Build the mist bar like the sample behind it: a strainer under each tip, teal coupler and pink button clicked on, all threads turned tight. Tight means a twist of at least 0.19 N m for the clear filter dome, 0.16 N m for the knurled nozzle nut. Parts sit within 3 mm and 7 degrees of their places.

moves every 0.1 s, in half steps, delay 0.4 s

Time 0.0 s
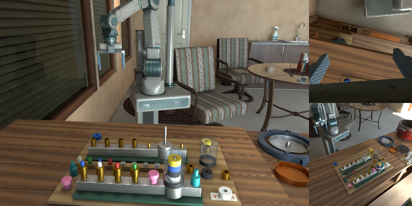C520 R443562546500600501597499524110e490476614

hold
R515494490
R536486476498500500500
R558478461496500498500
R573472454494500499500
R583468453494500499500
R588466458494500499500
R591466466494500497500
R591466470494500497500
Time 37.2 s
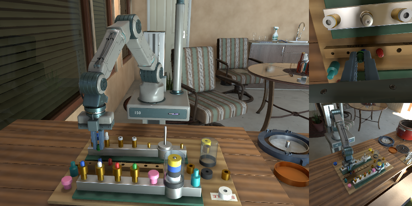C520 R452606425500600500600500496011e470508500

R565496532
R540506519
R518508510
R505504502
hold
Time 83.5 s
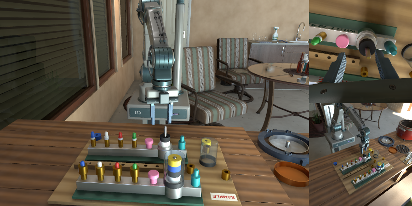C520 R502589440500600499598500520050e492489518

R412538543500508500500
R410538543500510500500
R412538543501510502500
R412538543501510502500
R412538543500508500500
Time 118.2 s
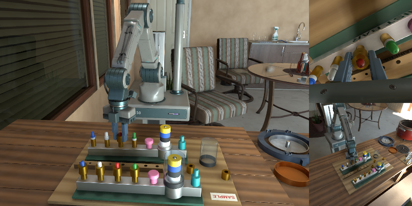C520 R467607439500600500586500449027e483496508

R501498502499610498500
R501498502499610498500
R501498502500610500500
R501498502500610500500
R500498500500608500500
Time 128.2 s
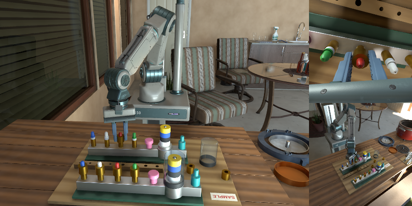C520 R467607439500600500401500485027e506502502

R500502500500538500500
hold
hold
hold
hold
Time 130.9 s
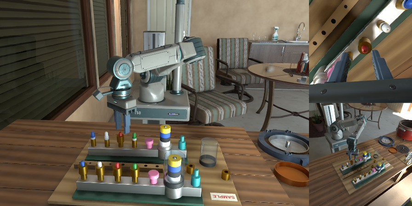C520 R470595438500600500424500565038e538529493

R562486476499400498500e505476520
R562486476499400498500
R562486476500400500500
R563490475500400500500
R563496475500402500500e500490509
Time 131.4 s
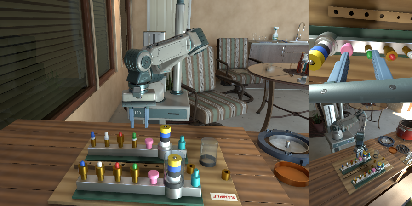C520 R487590431500600500402500481038e541522500

R563504478500402500500e502496504
R563514478500402500500e501500502
R558536478499404498500e500508496
R555562477499408498500
R556578479500412500500
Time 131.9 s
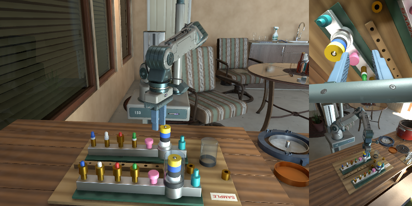C520 R504587425500600500458500409038e540516504

R554582479500416500500
R547578483500422500500
R541566483497432499500e508532483
R530546488497452499500
R519528493500470500500
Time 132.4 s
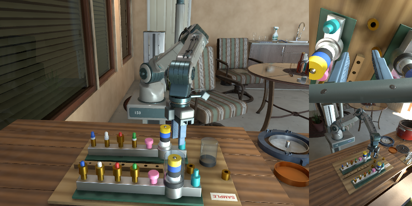C520 R520599419500600500543500410038e541520501

R507514497500486500500
R502504499
hold
hold
R500518500
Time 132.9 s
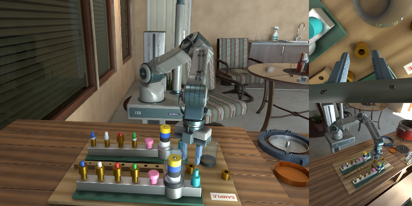C520 R530615415500600500584500445038e542527497

R500536500
R497540499
R497532499
R500518500
hold
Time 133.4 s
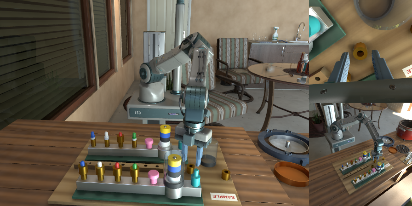C520 R530617415500600500585500447038e542528497

hold
R498498501500500500485
hold
hold
R500500500
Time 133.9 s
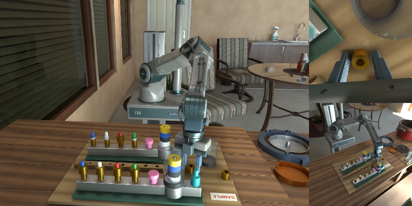C520 R530623415500600500584500446038e542531495

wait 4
R485480505500482500500
R467460511500462500500
R446440516500438500500e468446512
R431432518500420500500e457436516
R424428522500410500500e447432518
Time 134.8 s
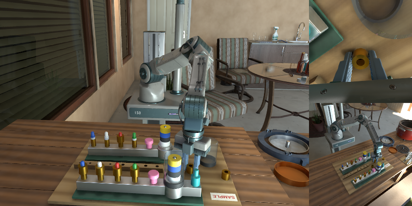C520 R530623415500600500584500446027e542531495

R420428523501408502500
R420432523501404502500
R416438523500402500500
R412458523500398500500
R410480524501396502500e437466511
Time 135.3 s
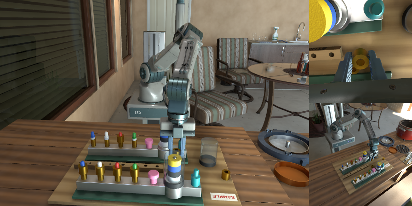C520 R515608419500600500600500504027e532516499

R412492523501394502500e440474508
R412494523500394500500e436476509
R409494526500394500500e433478511
R409494526498394501500e433482513
R410494524499394503500
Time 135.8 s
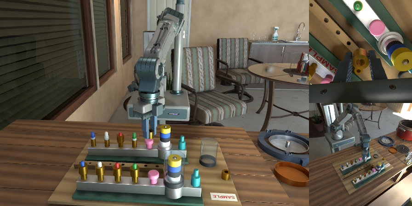C520 R490595426500600500548500588027e511501504

R413494522501398502500
R431496518500418500500
R449498514500438500500
R459498512500450500500
R459500512500452500500e445496514
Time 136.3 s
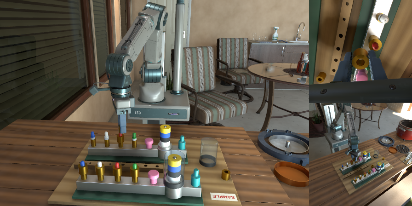C520 R468594432500600500462500592027e496497507

R459502512500454500500e411496526
R461502511500458500500e390500533
R467502509500462500500e384510535
R470502507500462500500e384522535
R468504508500464500500e386534535
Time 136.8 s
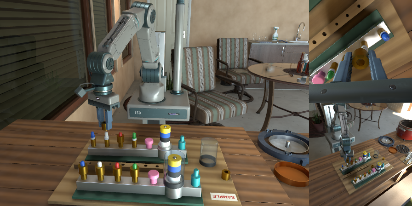C520 R453593436500600500416500554027e483495510

R472508506499468498500e399540529
R479512503497476499500e420538521
R489508501498488501500e457524511
R498502501500496500500
hold
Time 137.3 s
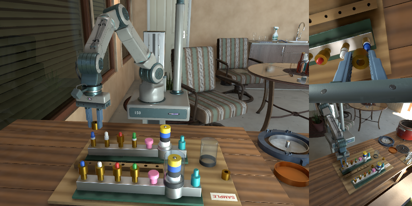C520 R444595439500600501402500519027e452499519

hold
R502510499
R504522500e487512495
R504534500e478522495
R500538500e480524494
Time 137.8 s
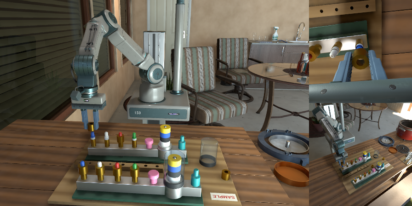C520 R441596440500600500400500508027e442505522

R500534500
R500524500
R500512500
R500504500500504500500
R500500500500530500500
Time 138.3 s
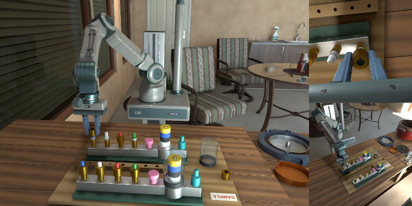C520 R441603440500600500400500508027e438509521

R500500500500558500500
R500500500500584500500
R501500502500602500500
R501500502500608500500
R501500502500608500500
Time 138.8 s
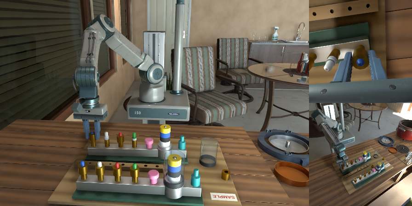C520 R441606440500600500401500517027e438510520

R501500502499610498500
R501500502499610498500
R501500502500610500500
R501500502500610500500
R501500502500610500500
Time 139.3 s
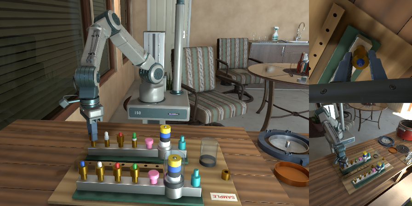C520 R441606440500600500453500588027e447505517

R501500502500608500500
R501500502500608500500
R501500502500610500500
R501500502499610498500
R501500502499610498500
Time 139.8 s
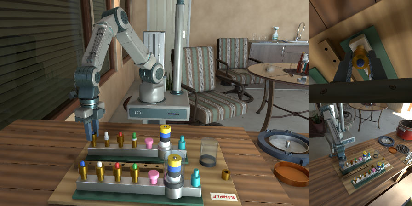C520 R441606440500600500560500580027e457501513

R501500502500610500500
R501500502500610500500
R500500500499608498500
R500500500499608498500
R500500500500610500500
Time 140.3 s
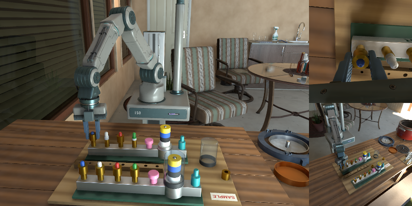C520 R441606440500600500600500500027e464500511

R500500500500610500500
R500502500499610498500
R500502500499610498500
R500502500500608500500
R500502500500608500500
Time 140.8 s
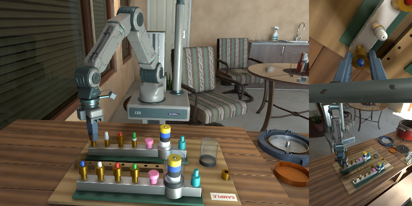C520 R441606440500600500552500414027e473500507

R500502500500610500500
R500502500500610500500
R498502501500610500500
R498502501499610498500
R498502501499610498500
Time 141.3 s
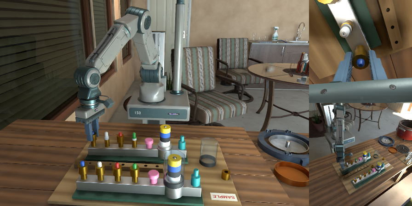C520 R441606440500600500454500411027e481501503

R498502501500608500500
R498500501500608500500
R500502500500606500500
R500502500502586499500e543530474
R499502503502562499500e564550462
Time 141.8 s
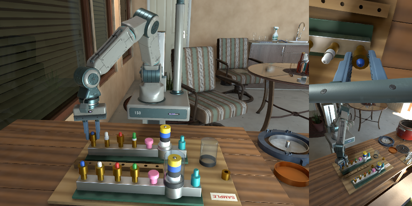C520 R441606440500600500400500494027e489504499

R500502500500534500500e554544469
hold
R500502500500502500500
hold
hold
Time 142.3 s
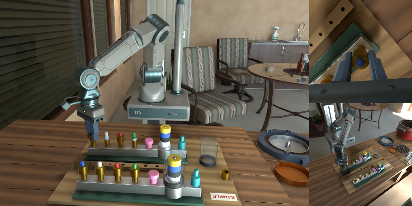C520 R441606440500600500432500573027e503513491

R500502500500500500510
R500502500500500500509
hold
hold
R500498500500496500500
